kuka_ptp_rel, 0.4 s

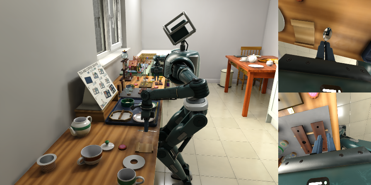R joints 107 112 -110 135 -97 92 -66, 239 -421 871, 0 0 -100, -100 1 0, 15. L joints 96 109 -116 130 -114 79 -158, 245 465 806, 1 17 -99, -6 -98 -17, 5. Torso joints 332. Base. Camera 126 1539 1411, 14 -94 -33, -99 -14 -2

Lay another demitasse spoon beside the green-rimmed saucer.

R: PTP_REL {A1 0.01, A2 -0.02, A3 0.01, A4 0.04, A5 0.00, A6 0.03, A7 0.06}
L: PTP_REL {A1 0.00, A2 0.01, A3 -0.02, A4 -0.04, A5 0.01, A6 -0.04, A7 -0.05}
L: GRIP(0.0)
SET_base({forward 0.0, left -55.4, turn_left -0.11})
